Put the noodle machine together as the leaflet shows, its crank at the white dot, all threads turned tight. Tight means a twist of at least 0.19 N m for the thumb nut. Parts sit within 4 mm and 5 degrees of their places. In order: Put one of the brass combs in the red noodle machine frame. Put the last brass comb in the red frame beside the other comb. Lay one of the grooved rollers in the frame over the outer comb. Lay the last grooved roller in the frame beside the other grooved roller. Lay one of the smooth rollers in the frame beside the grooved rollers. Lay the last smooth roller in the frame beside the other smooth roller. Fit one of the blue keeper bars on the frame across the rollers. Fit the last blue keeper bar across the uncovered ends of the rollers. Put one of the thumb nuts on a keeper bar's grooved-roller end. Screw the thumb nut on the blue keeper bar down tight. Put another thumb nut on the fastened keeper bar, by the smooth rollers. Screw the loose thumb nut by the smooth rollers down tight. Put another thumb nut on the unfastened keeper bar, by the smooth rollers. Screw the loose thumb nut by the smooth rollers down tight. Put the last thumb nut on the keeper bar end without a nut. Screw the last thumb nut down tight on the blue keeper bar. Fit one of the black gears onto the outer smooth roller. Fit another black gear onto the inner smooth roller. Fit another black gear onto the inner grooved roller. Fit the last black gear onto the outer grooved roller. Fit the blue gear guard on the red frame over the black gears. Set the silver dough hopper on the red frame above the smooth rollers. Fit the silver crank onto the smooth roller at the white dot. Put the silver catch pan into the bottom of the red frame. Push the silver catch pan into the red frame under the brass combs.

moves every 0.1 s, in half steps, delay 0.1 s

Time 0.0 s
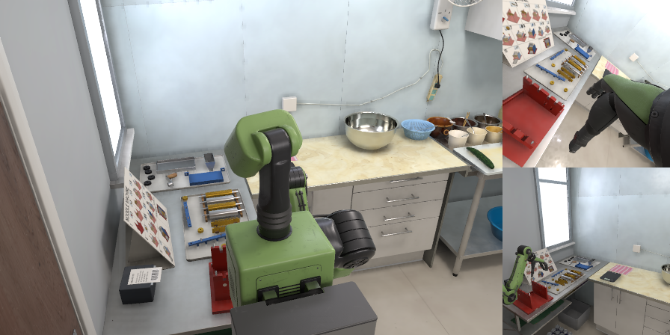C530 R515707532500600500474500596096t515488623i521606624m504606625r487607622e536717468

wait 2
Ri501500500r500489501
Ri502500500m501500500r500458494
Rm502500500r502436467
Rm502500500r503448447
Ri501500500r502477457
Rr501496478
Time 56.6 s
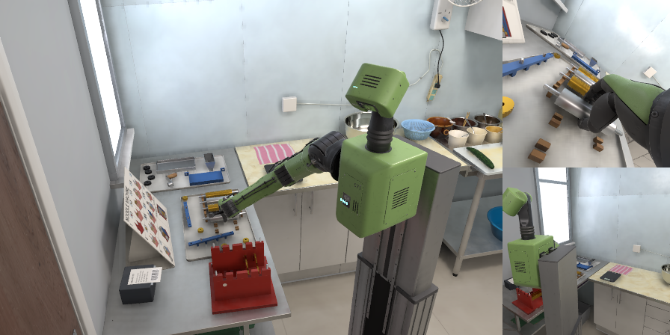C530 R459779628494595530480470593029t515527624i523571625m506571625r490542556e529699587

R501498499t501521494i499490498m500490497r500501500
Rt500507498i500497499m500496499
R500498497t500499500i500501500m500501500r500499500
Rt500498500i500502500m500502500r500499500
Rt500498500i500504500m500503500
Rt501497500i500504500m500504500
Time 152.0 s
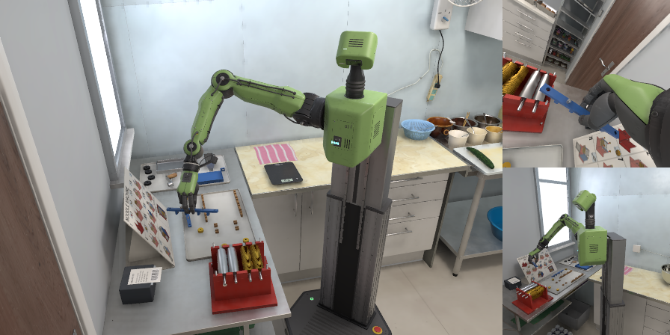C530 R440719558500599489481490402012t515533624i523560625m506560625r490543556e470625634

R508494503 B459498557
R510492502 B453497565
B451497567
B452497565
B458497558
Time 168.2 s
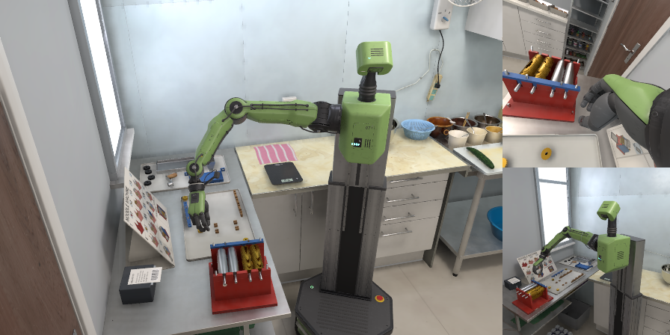C530 R445745569524597495476501403019t515530624i524564625m506565625r490540566e479654634

R429542588509536497500
R433540590508536500500
R436536593510536502500
R440532597510536505500
R443530600511536506500
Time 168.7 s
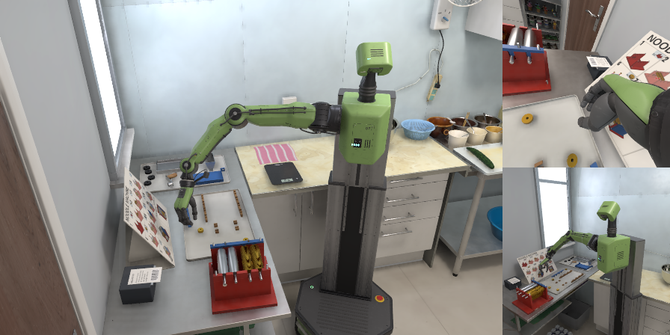C530 R427755594522597495445508417021t515529624i524565626m506565625r490540566e480663642

R447528604511536506500
R450524604510534507500
R454522606510534507500
R459520609508536509500
R464518611508536509500
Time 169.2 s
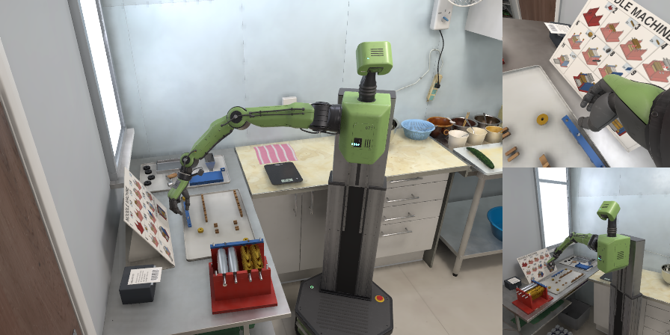C530 R414762623515599497420510441021t515529624i524565626m506565625r490540566e482669651

R469518614507536510500
R476518615507536510500
R488522613505536509500
R496524605505534509500
R503522585504528507500
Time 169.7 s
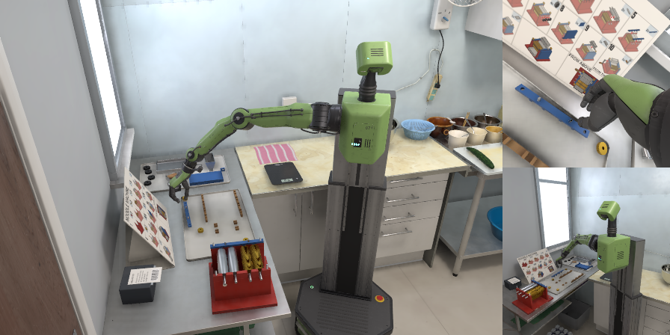C530 R409767653506600498405505471021t515529624i524565626m506565625r490540566e486674662

R505516561501520504500
R503510533500510503500
hold
R500500500
hold
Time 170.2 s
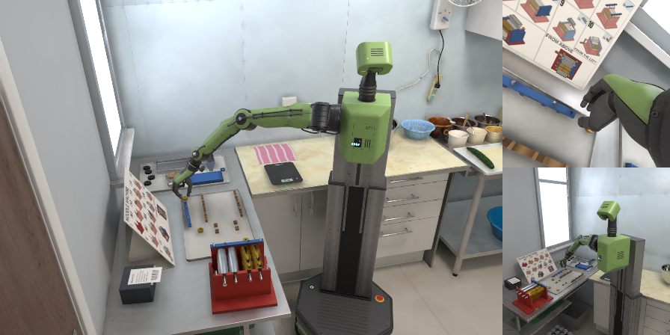C530 R409770662504600498402503480021t515529624i524565626m506565625r490540566e488676666

R501498499
R501490499e499488499
R501474499e500472500
R501458499e499458499
R503450500e499452499
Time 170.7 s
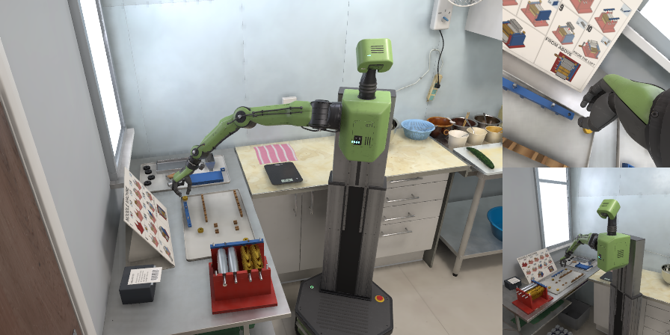C530 R409765662504600498402503480021t515529624i524565626m506565625r490540566e487671665

R503450500e499452499
R503460500e500458500
R503476500e501474501
Re500492500
hold
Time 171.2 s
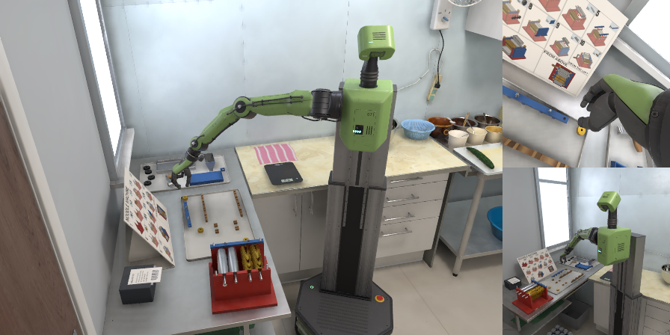C530 R409756662504600498402503480021t515529624i524565626m506565625r490540566e488662666

hold
hold
R500500500
B504500505
B515500517
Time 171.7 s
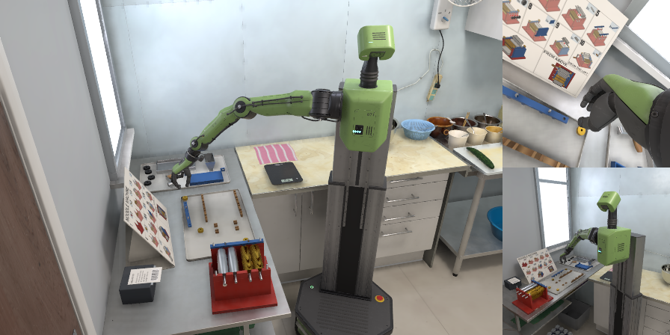C530 R409756661504600498402503479021t515529624i524565626m506565625r490540566e487663665

B526501530
R498500486 B527501532
B517500520
R501498504
hold
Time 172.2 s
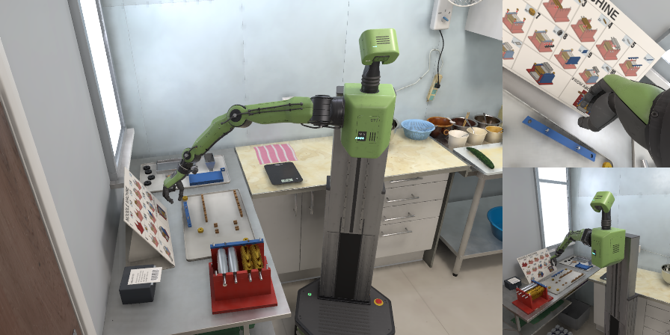C530 R405757632504600499404503471021t515529624i524565626m506565625r490540566e483662645

hold
hold
hold
hold
hold
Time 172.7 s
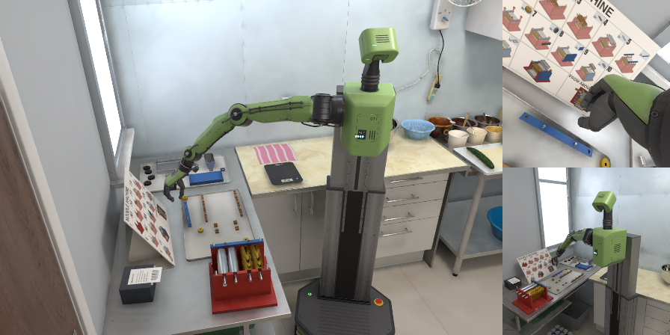C530 R406756635504600499404503472021t515529624i524565626m506565625r490540566e484662646

hold
R511514498500502500500
R522530485501506501500
R536544483504508504500
R544550489505508506500
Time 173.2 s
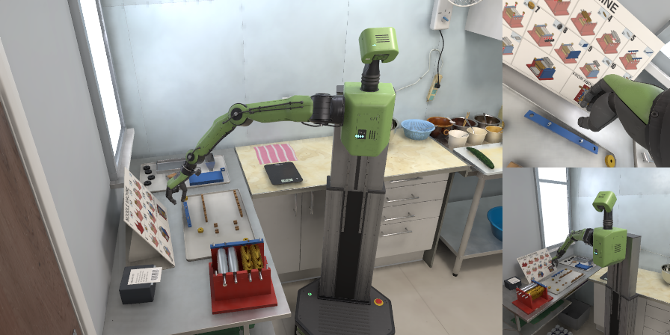C530 R410762633502600499403502475021t515529624i524565626m506565625r490540566e484663647

R538542506505502506500
R522528518504498504500
R509514516503498503500
hold
hold
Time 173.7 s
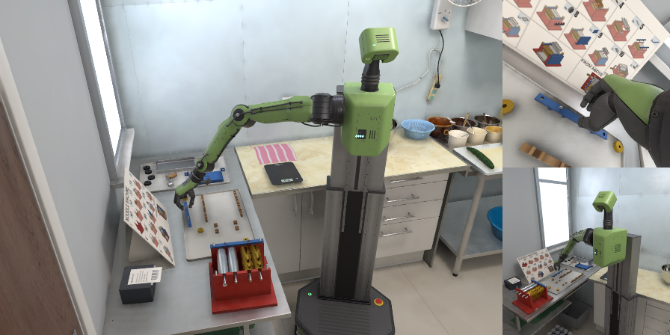C530 R415769636498600503403499476021t515529624i524565626m506565625r490540566e486666650

hold
hold
hold
R500510500497498503500
R501522499494498505500
